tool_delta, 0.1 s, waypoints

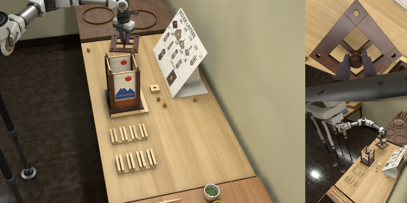R -122 1117 1601, 2 100 0, 83 -1 -56, 25. Base. Camera 1275, 2 70 71, 100 -2 0

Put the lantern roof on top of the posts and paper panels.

R451536427500499497492 B500500500
